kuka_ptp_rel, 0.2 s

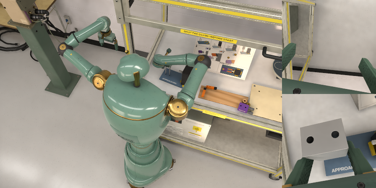R joints 108 9 -110 111 -151 95 83, 469 6 170, 64 -1 -77, -2 -100 0, 56. L joints 154 76 -132 115 153 -125 80, 351 397 289, 0 0 -100, 0 100 0, 110. Torso joints 428. Base. Camera -584 -421 1539, 45 29 -84, 45 -89 -7

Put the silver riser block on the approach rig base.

R: PTP_REL {A1 -0.13, A2 -0.27, A3 -0.71, A4 -0.06, A5 -0.18, A6 -0.56, A7 0.81}
R: GRIP(45.0)
L: PTP_REL {A1 0.15, A2 -0.05, A3 0.00, A4 -0.06, A5 0.20, A6 -0.16, A7 0.08}
SET_torso({t1 -0.9})
